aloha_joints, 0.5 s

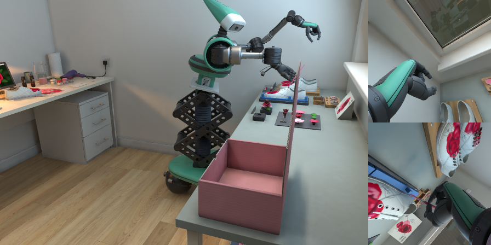R joints 103 9 -100 97 37 -97 8, 558 -6 109, 49 -79 -38, 63 62 -47, 0, tips 18 35 106, 19 53 108, 7 45 63, -10 43 56, -22 42 51. L joints 99 25 -48 82 38 -86 37, 699 126 365, 35 0 -94, -94 1 -35, 13, tips 15 -27 124, 15 -67 125, 6 -43 74, -10 -40 66, -21 -39 60. Torso joints 165. Base. Camera 51 -1978 519, -10 94 -34, 99 10 -2
[1.734, 0.440, -0.840, 1.429, 0.660, -1.499, 0.640, 0.14, 0.015, -0.027, 0.124, 0.015, -0.067, 0.125, 0.006, -0.043, 0.074, -0.010, -0.040, 0.066, -0.021, -0.039, 0.060, 1.798, 0.161, -1.747, 1.702, 0.649, -1.701, 0.131, 0.00, 0.018, 0.035, 0.106, 0.019, 0.053, 0.108, 0.007, 0.045, 0.063, -0.010, 0.043, 0.056, -0.022, 0.042, 0.051, 0.165, 0.000, 0.000, 0.000]

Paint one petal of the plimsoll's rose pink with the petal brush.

[1.734, 0.439, -0.840, 1.428, 0.660, -1.498, 0.640, 0.14, 0.015, -0.027, 0.124, 0.015, -0.067, 0.126, 0.006, -0.044, 0.073, -0.010, -0.040, 0.066, -0.022, -0.039, 0.059, 1.784, 0.047, -1.799, 1.895, 0.714, -1.933, 0.151, 0.00, 0.018, 0.041, 0.104, 0.020, 0.047, 0.104, 0.007, 0.045, 0.064, -0.010, 0.043, 0.056, -0.022, 0.042, 0.051, 0.165, 0.000, 0.000, 0.000]
